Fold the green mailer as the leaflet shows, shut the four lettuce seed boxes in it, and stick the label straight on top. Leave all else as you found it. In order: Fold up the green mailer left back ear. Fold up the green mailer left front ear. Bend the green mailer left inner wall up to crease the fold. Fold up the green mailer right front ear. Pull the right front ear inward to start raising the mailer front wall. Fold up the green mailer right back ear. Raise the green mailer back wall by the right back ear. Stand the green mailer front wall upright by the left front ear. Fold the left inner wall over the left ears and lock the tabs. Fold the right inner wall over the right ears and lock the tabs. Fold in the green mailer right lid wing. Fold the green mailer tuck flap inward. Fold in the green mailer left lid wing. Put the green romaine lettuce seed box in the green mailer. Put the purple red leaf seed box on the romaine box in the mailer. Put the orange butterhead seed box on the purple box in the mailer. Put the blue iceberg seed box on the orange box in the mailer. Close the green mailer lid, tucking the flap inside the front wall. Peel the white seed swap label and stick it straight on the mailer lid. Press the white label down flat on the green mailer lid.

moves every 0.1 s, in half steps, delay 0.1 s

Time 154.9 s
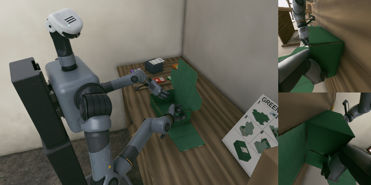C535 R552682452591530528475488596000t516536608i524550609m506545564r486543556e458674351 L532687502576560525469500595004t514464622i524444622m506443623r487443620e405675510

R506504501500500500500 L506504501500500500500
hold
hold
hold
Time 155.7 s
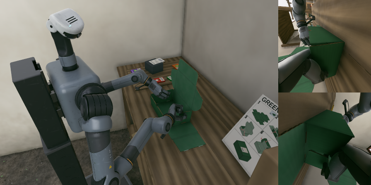C535 R553682452591530528475488596000t516536608i524550609m506545564r486543556e458674350 L533687502575561525469500595005t514463622i524443623m506442624r486442621e405675510

R494518501 Lt500501500i500499500m500499500r500499500
Lt500501500i500498500m500498500r500498500
Lt500501500i500498500m500498500r500497500
Lt501505500i500495500m500494500r499494500
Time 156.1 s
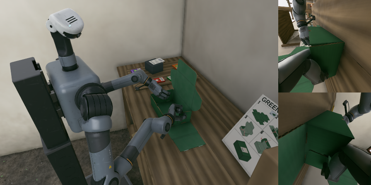C535 R552683452591530528475488596000t516536607i524550609m506545564r486543556e457674350 L533687502575561525469500595010t514466622i525440623m506440624r486440621e405675510

Lt502509500i501493501m500493500r499492500
Lt502508501m500494501
Lt501504501i500496501
R498516500 L502504500t501501501i500498501
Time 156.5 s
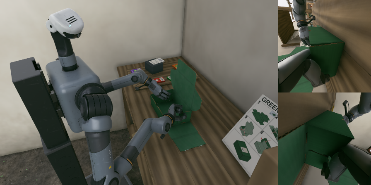C535 R552683452591530528475488596000t516536607i524550609m506545564r486543556e457674350 L533687502575561525469500595024t516474623i525434624m506433624r486432621e405675510

Lm500499500
L502510496500502500500
L503516490
L503520492500502500500
L502522496
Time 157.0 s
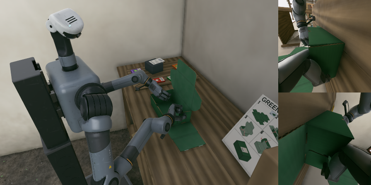C535 R552683452591530528475488596000t516536607i524550609m506545564r486543556e458674350 L533688501575562524470500595026t517475623i525432625m506432624r486432621e406675510

L502526500
L502530500
L502534502
L502534504
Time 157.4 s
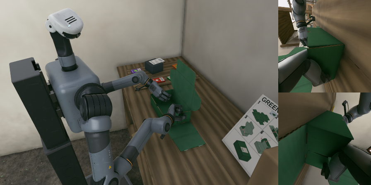C535 R552683452591530528474488596000t516536607i524550609m506545564r486543556e458674350 L533689500574563523470500595027t516476624i525432625m506432624r486432621e407675510

L503534506
L503536506
hold
Lt501498500
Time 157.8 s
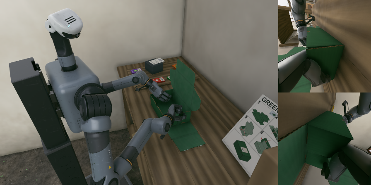C535 R552683452591530528474488596000t516536607i524550609m506545564r486543556e458674350 L533690500573564524469499595027t516476624i525432625m506432624r486432621e407675510

hold
hold
Rt502511494i499489492 L501504506t501504500i501495500m500495500r500495500
Rt500501499i500499499 L501476508501502492500t501506500i501493500m500494500r499493500e492500499
Rt500499500i500501500 L503452508498502496500t500507500m500495500e507496505
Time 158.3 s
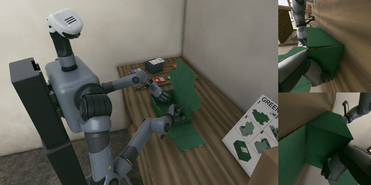C535 R552683452591530528474488596000t516536607i524550609m506545564r486543556e458674350 L532690500572565524470499595029t517476624i526431625m506431624r485431621e407674511

R500512500t500499500i500502501 L500438500493502509500t500503500
R498492496t500498500i500502500 L493432495485500538500
R493470495t500497500i500502500 L488428483477498560500
R494442497t501492501i501511500m500499504r500499503 L488436459472490565500
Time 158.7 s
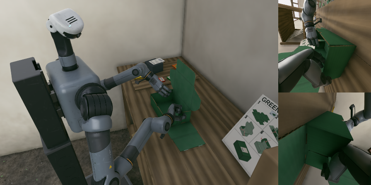C535 R551682452591530528474489596000t515534607i524552610m506545564r486543556e457674349 L531676500559578518470501595040t517482624i526425625m506426624r485425621e419668517

R491432495502500500500t501488501i501515500m500500506r500499505 L494454430471480559500
R490446481496494524500t501485501i502518499m500500506r500499505 L502488411474472545500
R493470467491486553500t501486504i502517499m500500506r500499505e601424416 L508522411480470528500
R495484462488482565500t500488506i501513502m500500505r500499505 L509564443489480515500
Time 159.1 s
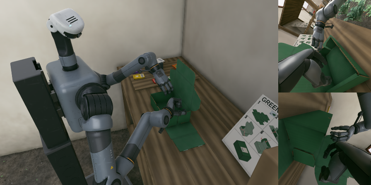C535 R549670449586541530473488595021t517519609i526570609m506544570r487542561e469666339 L529670484524597506454506589040t517481624i526425625m506426624r485425621e432665512

R493488465488482567500t501494503m500500504r500499504 L504592480e475528472
R491488467488482565500t500499498r500499503e589380446 L498594500
R493488467488484563500e560424480 L498576502
R497492462488484565500e547464506 L498556500
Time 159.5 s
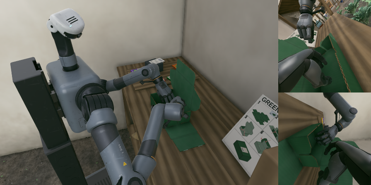C535 R547669441552579532469483593033t517512611i527580611m506544575r487540566e488644328 L530688479519598504449506586040t517481624i526425625m506426624r485425621e427670507

R500496454486482568500e546480516 L500542500
R510510439487484559500 L500526500
R525528423488490543500 L500514502t499499500
R538548414490494525500
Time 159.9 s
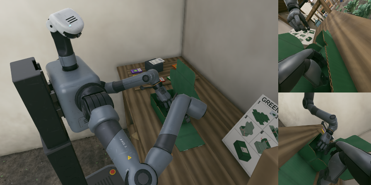C535 R547670429510596527468477592032t517513610i527580612m506544575r487540567e494640330 L529694479520598504449506586040t517482624i526425625m506426624r485425621e426671507

R546560413493498509500 L502514502
R541576426492500499500
R529590447492502497500 L502514502498500500500
R518570472494502497500
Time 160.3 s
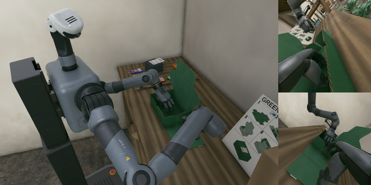C535 R554684412504598522467481593032t517513610i527580612m506544575r487540567e492643330 L529694479519598505449506586040t516482623i526425625m506426624r485425621e426671507

R509532491
R504508500
R502502502498500500500
hold
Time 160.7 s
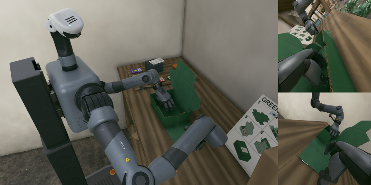C535 R556691409505598520468483593032t517513610i527580612m506544575r487540567e491644330 L529694479519598505449506586040t516482623i526425625m506426624r485425621e426671507

R500516502498500500500 Lt501498500
R498536504496502500500 L502516502
R498544504494502501500e500504502
R500536504496502500500
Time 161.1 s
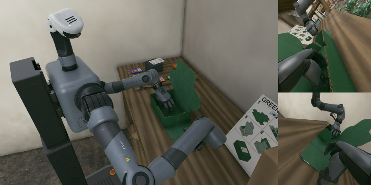C535 R555695409505598518469485594032t517513610i527580612m506544575r487540567e491644331 L529694479519598505448506586040t517481623i526425625m506426624r485425621e426671507

R500524502
L502516502
Lt501498501
Rt501499501
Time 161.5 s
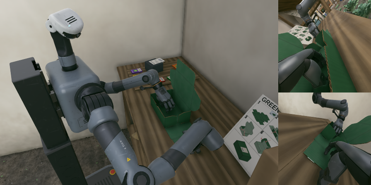C535 R555699409506599516469486594032t516513610i527580612m506544575r487540567e491645331 L529694479519598505449505586040t516481624i526425625m506426624r485425621e426671507

hold
R503506508
R501508516500498502500
R498508522500496502500t501499501
R498508522 Lt502498500
